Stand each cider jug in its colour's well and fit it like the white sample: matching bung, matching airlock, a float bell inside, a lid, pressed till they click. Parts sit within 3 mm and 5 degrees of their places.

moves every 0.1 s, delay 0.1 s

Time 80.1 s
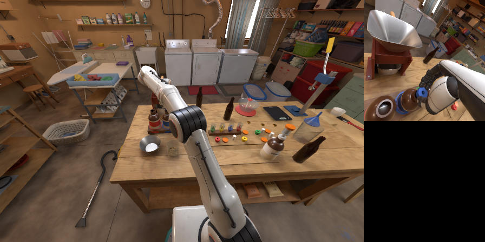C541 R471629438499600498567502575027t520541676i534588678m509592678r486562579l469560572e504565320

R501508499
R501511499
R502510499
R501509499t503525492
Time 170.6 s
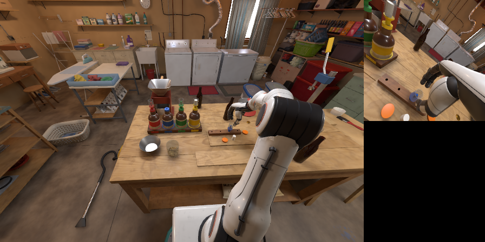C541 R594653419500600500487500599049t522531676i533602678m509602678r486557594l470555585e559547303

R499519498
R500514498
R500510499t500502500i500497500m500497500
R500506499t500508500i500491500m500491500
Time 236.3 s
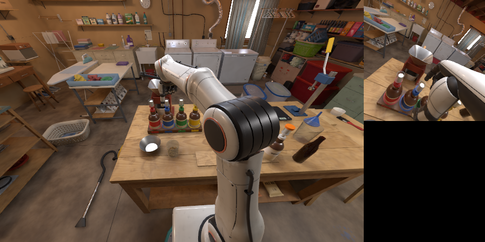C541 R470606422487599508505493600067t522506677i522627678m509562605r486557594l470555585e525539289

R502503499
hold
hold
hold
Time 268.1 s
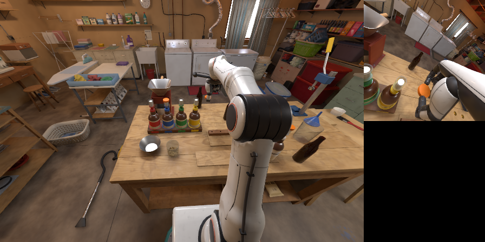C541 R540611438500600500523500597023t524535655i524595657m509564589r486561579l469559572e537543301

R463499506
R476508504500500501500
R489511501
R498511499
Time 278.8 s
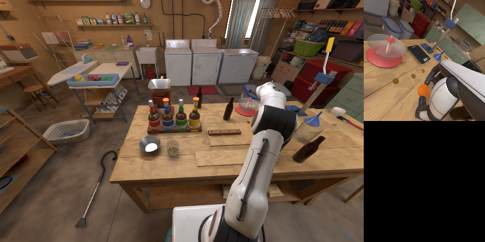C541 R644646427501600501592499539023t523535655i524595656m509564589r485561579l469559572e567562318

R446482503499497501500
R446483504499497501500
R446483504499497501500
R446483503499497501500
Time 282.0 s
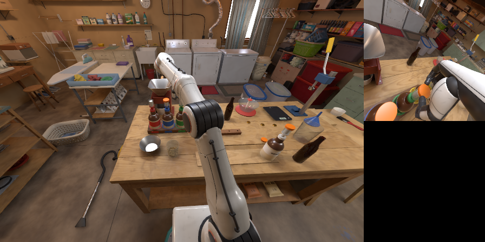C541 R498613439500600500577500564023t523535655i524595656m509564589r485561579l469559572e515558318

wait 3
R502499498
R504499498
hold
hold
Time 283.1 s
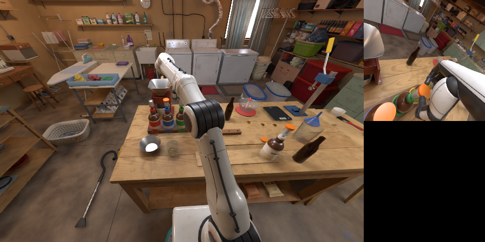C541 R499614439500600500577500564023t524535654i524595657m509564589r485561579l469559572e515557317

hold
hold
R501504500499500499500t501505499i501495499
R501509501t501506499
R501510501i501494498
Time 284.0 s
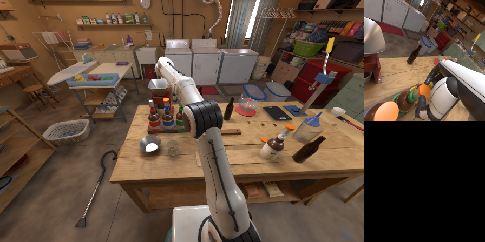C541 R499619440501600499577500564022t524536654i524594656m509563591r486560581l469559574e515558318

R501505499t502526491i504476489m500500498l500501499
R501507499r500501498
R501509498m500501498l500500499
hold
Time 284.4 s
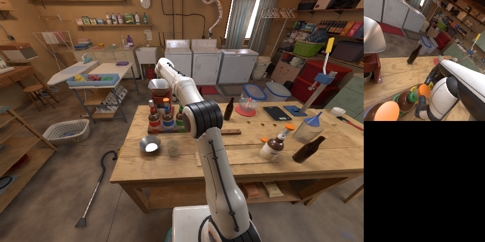C541 R499619440501600499577500564021t524536654i524594656m509563590r486561580l469559573e515558319

hold
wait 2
R501503499t501514496i502486495
R502500499t500501500i500498500
R502498499t500499500i500501500
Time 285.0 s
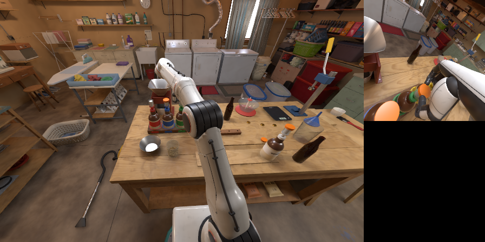C541 R499619440501600499577500564022t524536654i524594656m509564589r486561580l468559572e515559319

R501498498t500499500
R501497498t500499500i500502500
R502493498t500498500i500502500
R503481498500501500500t498493508i498508504m500498505r500499502l500499502
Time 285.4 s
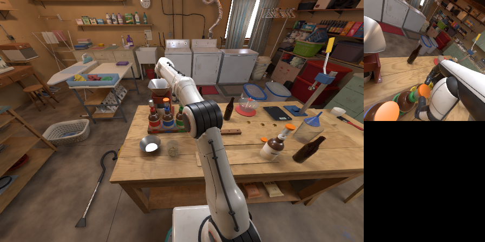C541 R499619440501600498577500564025t524533654i524596656m509564589r486561580l468559572e515558318

R505469498t498499502i499503500m500499508r500499505l502496504
R512466497500502500500t499499502i500503501m500499508r500498505l501499506
R520472494t500502497m500500509r500498509l501499504
R531483491500502500500m500499508
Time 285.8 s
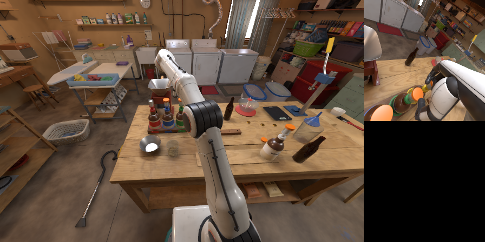C541 R501608439501600499578500563030t523530658i523601658m509563596r486559584l469556577e515559319

R541493489500503500500r500499507l500501504
R548505488500503500500m500500503r500500503l500501504
R551514487500503500500r500500502l500500502
R552519486500504500500l501499502
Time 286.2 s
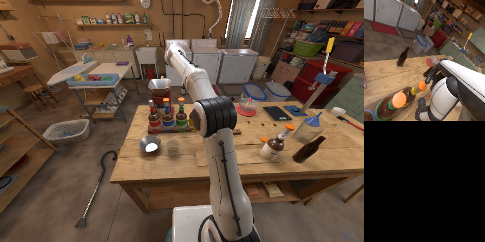C541 R520606435500600499580500559030t523531656i523602659m509562605r486557593l469557582e525549310

R552520486500504500500
R552520486500504500500
R552520487501504499500l500499501
R552520487501504499500
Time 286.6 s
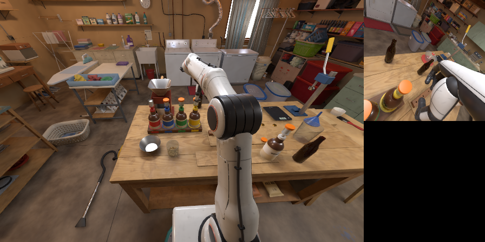C541 R542615429499600499584501555030t523531656i523602659m509562605r486557593l470556583e532544304

R551520486500504499500
R551520486500504499500l501500501
R552520487500503499500
R551520487501503499500
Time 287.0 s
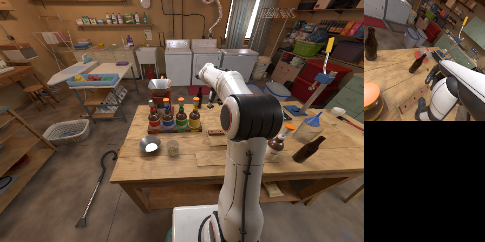C541 R564625424499600499586501551030t523531656i523602659m509562605r486557593l470555584e538543301

R551520486501504499500
R551520486501504499500
R552520487500504499500
R550520487500504499500
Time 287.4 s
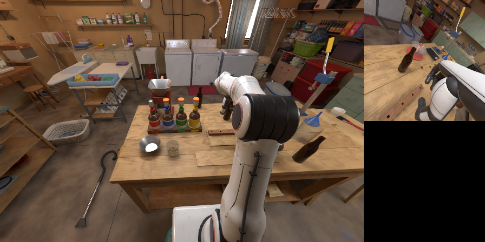C541 R587634419499600499589501546030t523531656i523602659m509562605r486557593l470556585e545543300

R550520487501504499500
R551520486501504499500
R551520487500503499500
R551520487500503499500
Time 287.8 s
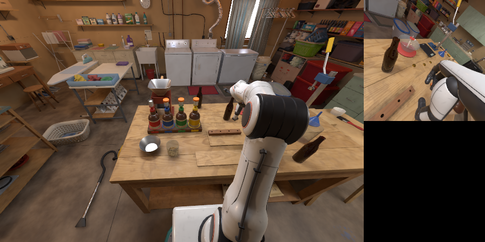C541 R609643413499600499591501541030t523531656i523602659m509562605r486557593l470556585e552545302

R551520487501504499500
R550519487501504499500
R551520487501504498500
R552520487501504498500
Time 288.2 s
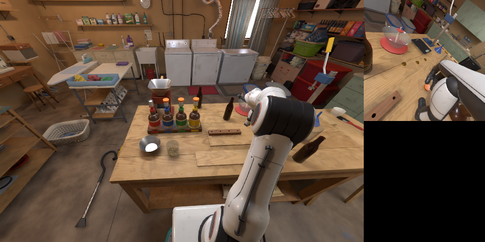C541 R631652408498600499593502537030t523531656i523602659m509562605r486557593l470556585e561549306

R551521487501504499500
R547525488501503499500
R541531489500503498500
R529535492500503498500
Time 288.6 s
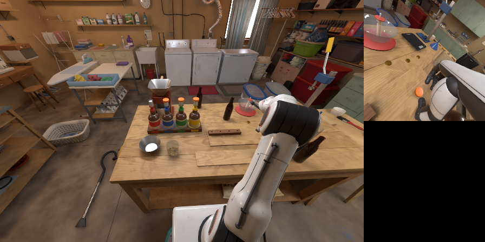C541 R652663403498600500595502532030t523531656i523602659m509562605r486557593l470556585e571556310

R517535495501503498500
R507526498
R501516499
R499508500500500499500
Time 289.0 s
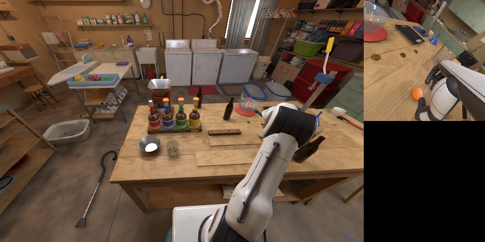C541 R659677401499600500596501529030t523531656i523602659m509562605r486557593l470556585e575562313

R499504500
hold
hold
hold
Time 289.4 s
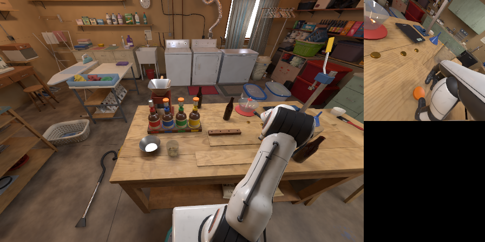C541 R659679401500600500596500529030t523531656i523602659m509562605r486557593l470556585e576562314

hold
hold
R497498499
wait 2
R499499499
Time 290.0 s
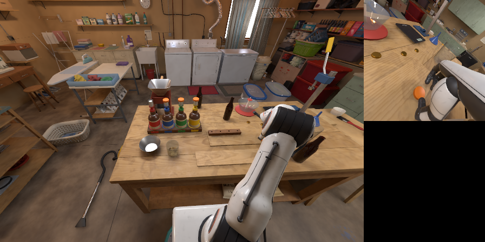C541 R658679401500600500596500529030t523531656i523602659m509562605r486557593l470556585e575562314

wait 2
R499504500
R499511501
R499515500
R499516499t501502498i500499497
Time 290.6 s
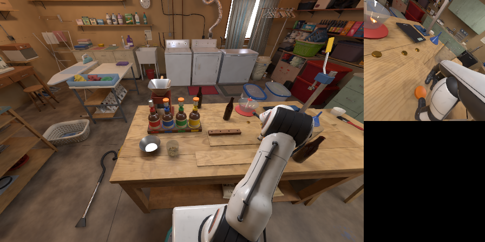C541 R658681402500600500596500529030t523531656i523602659m509562605r486557593l470556585e576563315

R499511499t501507498i500493498
R499505499t501512499i501489499
Ri501490500
R499500498t500501499i500499499
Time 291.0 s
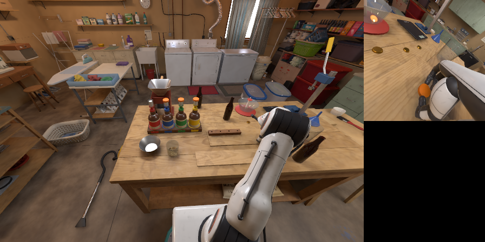C541 R658686402500600500596500529022t524536655i524597657m509562605r486557593l470556585e577565316

Rt501502497i501497497m500500497r500500498l500500498
Rt501504497i501496497m500499495r500500496l501500496
Rr500500496
Rm500500495r500500496l501501496
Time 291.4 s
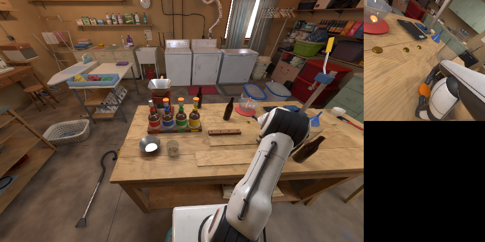C541 R658686402500600500596500529021t524536654i524596656m509562601r486557591l470556582e577565316

R499498499m500500495r500500496l501501496
R499488499500499500500
R498475499500497500500m500500496r500501496l500501497
R493461499500495500500m500500496r500501496l500501497
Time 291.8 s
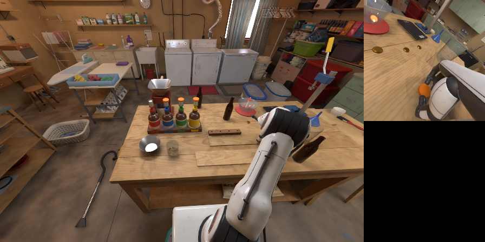C541 R658684402500600500595500530021t524536654i524596656m509561596r486557586l470557577e576563314

R487453498500493500500
R479452498500492500500m500501496r499501497l500501497
R473456498500492501500
R464462498500492501500m500502498r499502498l500501498
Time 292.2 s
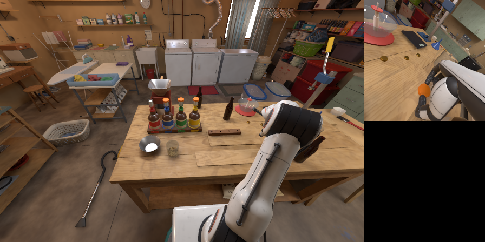C541 R653667402501600500592499539022t524536654i524596656m509562592r486558582l470558574e571555308

R457466498500491501500
R451471497499491501500
R449477497499491501500m500500499r500502499
R447482498499492501500
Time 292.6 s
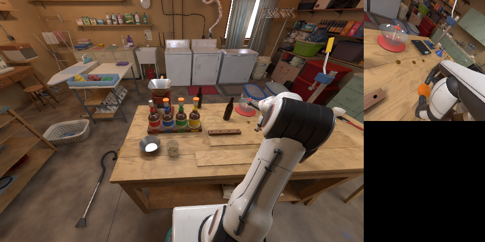C541 R634651401501600501586499551022t524536654i524596656m509564590r486560580l469559573e557543296

R445485499499492501500
R444486499500491501500
R445486499500491502500
R445485500499491502500
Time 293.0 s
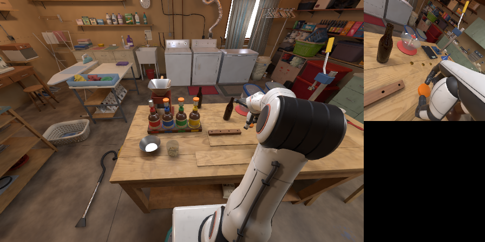C541 R611644401502600501579498562022t524536654i524596656m509564589r486561580l469559572e548538287

R445485502499491502500
R445486503499491502500
R446486503499491501500
R446486504500491501500
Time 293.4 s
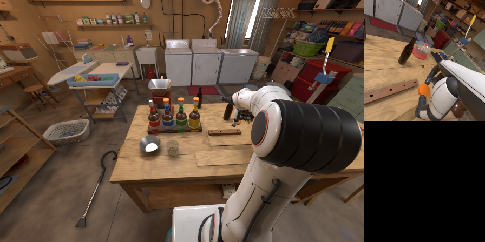C541 R587638402501600500570499571022t524536654i524596656m509564589r486561580l469559572e542535280

R445486504500492502500
R446486505499492502500
R446485507499491502500
R446485508499491502500
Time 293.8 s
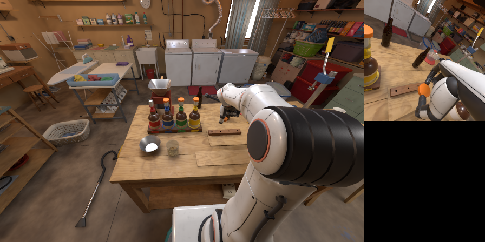C541 R567633404501600500562499578022t524536654i524596656m509564589r486561580l469559572e539534277

R446485508500491501500
R447485508500491501500
R447486508500491502500
R447485510500491502500
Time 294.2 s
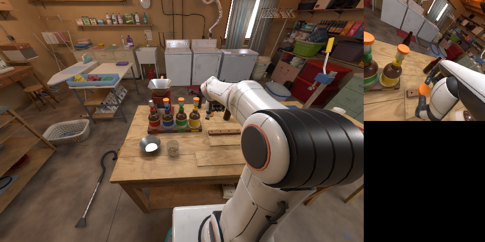C541 R541625408501600500550499587022t524536654i524596656m509564589r486561580l469559572e536534276

R447485511500491501500
R448485511500491501500
R448486512500491501500
R448485513500491501500
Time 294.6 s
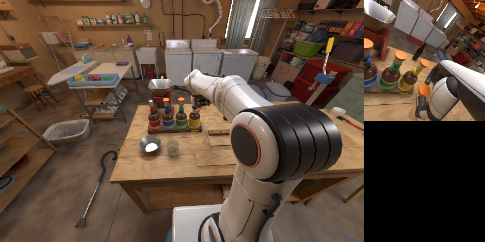C541 R521620412501600500540499592022t524536654i524596656m509564589r486561580l469559572e533535279

R448485513500491501500
R448485513500491502500
R449485513500491502500
R450485514500492501500
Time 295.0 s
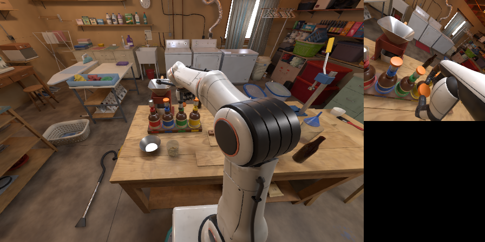C541 R499614418501600500527500596022t524536654i524596656m509564589r486561580l469559572e528537287

R450485515500492501500
R450485516501491501500
R451485516501491501500
R450484516501491502500
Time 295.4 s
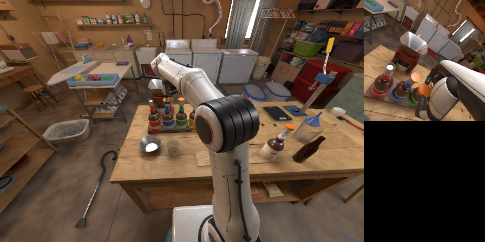C541 R474607425501600500513500599022t524536654i524596656m509564589r486561580l469559572e518545300

R451485517500491502500
R454491516500492501500
R457498515501493501500
R468511512501494502500
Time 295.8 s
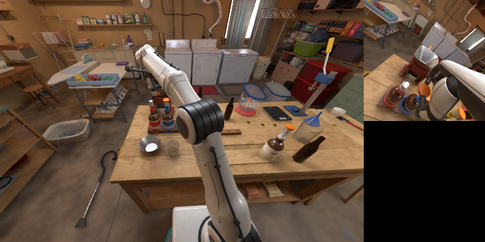C541 R453603433501600499501501600022t524536654i524596656m509564589r486561580l469559572e507557313

R480522508501495502500
R492523504501497501500
R498517501
R501508500
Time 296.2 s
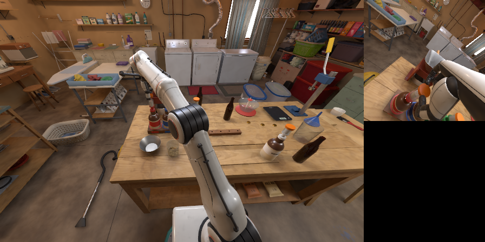C541 R444611436501600499495501600022t524536654i524596656m509564589r486561580l469559572e505560315

R502504499
hold
R502500499
hold
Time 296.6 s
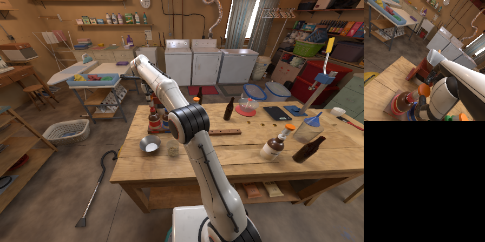C541 R444613436500600500495500600022t524536654i524596656m509564589r486561580l469559572e505559315

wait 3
R502499498
R503499498
hold
hold
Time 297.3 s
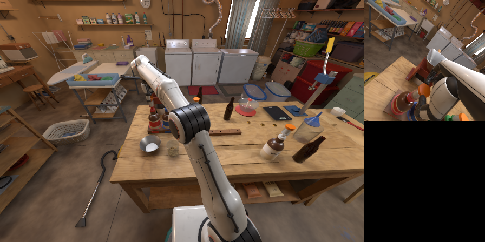C541 R445613436500600500495500600022t524536654i524596656m509564589r486561580l469559572e505559314

R502499499
hold
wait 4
R500504499501500499500
R499509500502500498500t500505500i501495499
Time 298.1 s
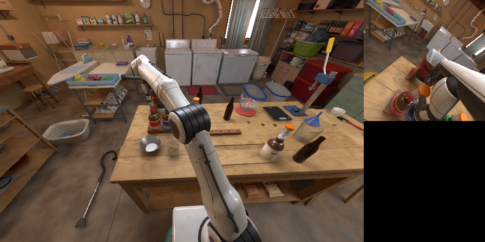C541 R445613436500600500495500600022t524536654i524596656m509564589r486561580l469559572e505559314

R499510500
R500507499t500507499i501493498m500500501l500500501
R501506499t500515495i502486494m500500503r500499502l501500502
R501506498t502523491i504478490
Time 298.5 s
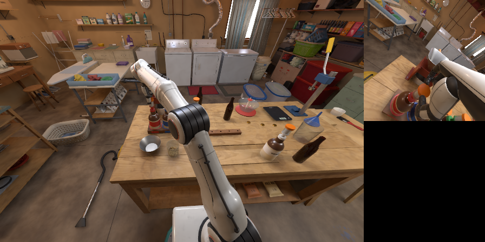C541 R444618436502600501495499600021t524537655i524596656m509564590r486561580l469559573e505559314

R502505499t502525490i504477489m500500501r499500500l501500500
R502506498m500500499l500500499
R501508498m500500498r500501498
R501510498500500500500
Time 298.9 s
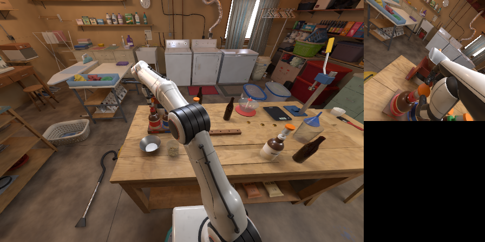C541 R444619436502600502495498600020t523538654i524596656m509564590r485561581l469559573e505559314

hold
hold
hold
R501506499
R501503500
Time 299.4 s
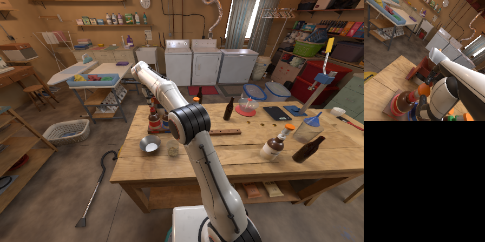C541 R444619436501600502495498600020t523538653i524596656m509564589r486561580l469559573e505558314

R502500500
R502497499
R502494499
R501491499
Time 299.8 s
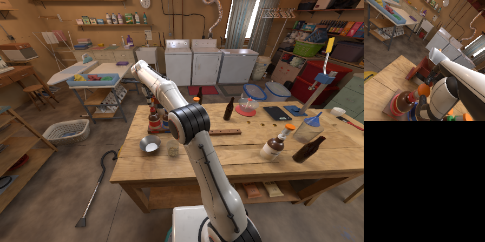C541 R444618436502600501495499600020t523538655i524596656m509564589r486561580l469559573e505559314

R501488499
R501489498
R502493498
hold
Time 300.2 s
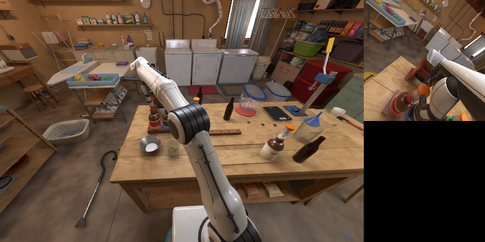C541 R444614436502600502495498600020t523538655i524596656m509564589r486561580l469559573e505559314

hold
R501499499
R501499499499500500500t503522491i504479491r500500499l500501499
R501500500496500498500t503518493i503483493m500501499
R501501501491500497500t502513495i502487495
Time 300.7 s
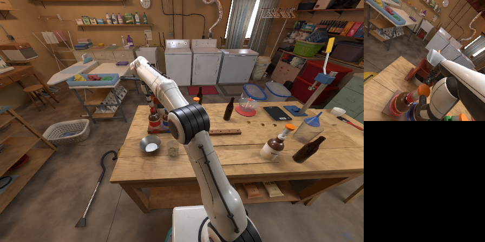C541 R444614436502600501495500600020t524538655i524596656m509564589r486561580l468559572e504561316

R501502501491500498500t501511496i501489496
R501502500t501509497i502491497
R502502498t500508497i501492498
R502504497t500507497i501493498
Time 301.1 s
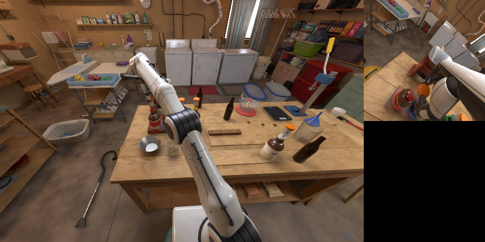C541 R444615436505600491495509599021t524538655i524595656m509565589r486561579l468560572e501569321

R502507498t501513495i502488495m500499502r500500501l501499502
R501507499t502522491i504480491
R501505499t502525490i504478490l501500501
R501504499i504477489m500500499r499500499
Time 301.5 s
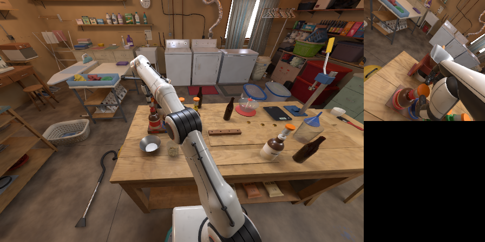C541 R444618436505600491495509599020t524538655i524595656m509564590r486561581l469559573e501568321

R501506499t503525489l500500499
R501508498
R502509498
hold
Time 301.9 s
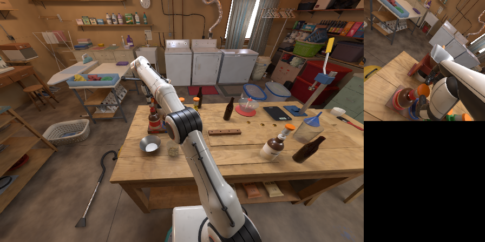C541 R444619436505600492495508600020t524538654i524596656m509564589r485561580l468559572e502567321

R501508499
hold
hold
R501504499t501513496i502487496
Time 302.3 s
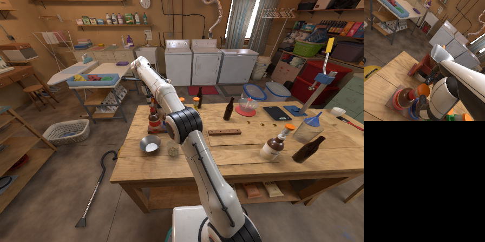C541 R444619436504600492495508600020t524538654i524596656m509564589r485561580l468559572e501567321

R501500499t500500501i500499500
R501499499t500499500i500501500
R501498499t500498500i500502500
R501496499t500497500i500502500
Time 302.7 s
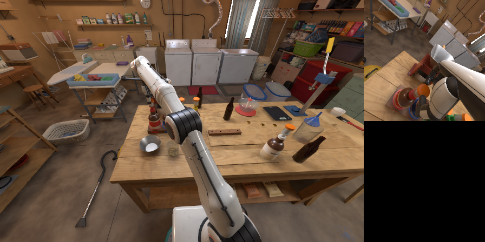C541 R444619436505599491495509599022t524537654i524597656m509564589r485561580l468559572e501568321

R501493498t500501500i500499500
R502481498502500501500t499496503i499504502m500500501r500500501l500500501
R502468497503500502500t497491512i498510512m500499507r500498506l500500504
R503457492504500502500t496489517i498509515m500499508r500498505l501499505
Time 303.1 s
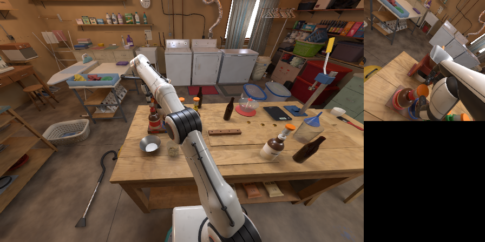C541 R444613436504600493495507600027t523534656i523600658m509564590r485560581l468559573e502567320

R503456486505500502500t498492513m500500509r500498509l502497508
R503465477504500502500t499494506i499503505m500500508l501498505
R503480470503500502500t501497502i500503502m500499507r500499507
R503492474t500499500r500500503l501500502
